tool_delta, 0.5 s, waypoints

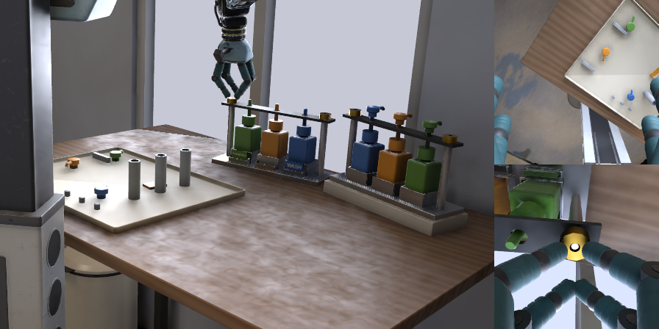R -12 306 1702, 7 99 14, -90 0 43, 10, tips 18 -14 129, 19 12 129, -19 4 130, -19 -7 130. L -473 26 1593, 0 100 0, 100 0 -9, 112, tips 19 66 131, 19 -66 131, -19 -66 131, -19 66 131. Base. Camera 478, 2 28 96, 100 -6 0

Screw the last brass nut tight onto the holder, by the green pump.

R501493504506500537490t500502500i500496499m500490495r500510496 L501500500500500500500 B500500500
